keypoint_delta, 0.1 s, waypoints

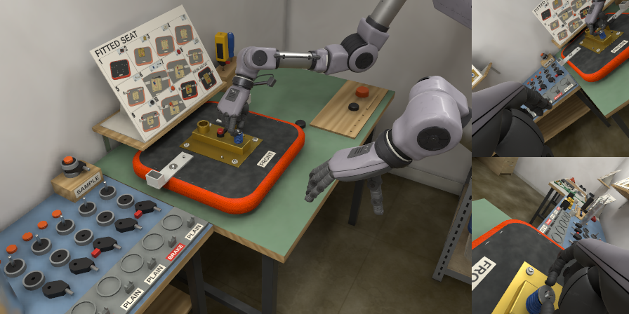R -21 774 1105, -1 100 -3, -55 -3 -84, 11, tips 16 27 109, 22 61 110, 5 44 69, -12 41 60, -27 38 55. L 187 568 589, -4 100 -8, 87 0 -49, 96, tips 15 12 123, 26 -105 124, 5 -106 125, -16 -106 122, -40 -102 103. Base. Camera 893, -2 62 79, 100 3 0

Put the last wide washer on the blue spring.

R500499500502501504497501497t500499500i500501500m500500500r500499501l500500500 L499500499501500501501499502t500500500i500500500m500500500l500500500 B500500500
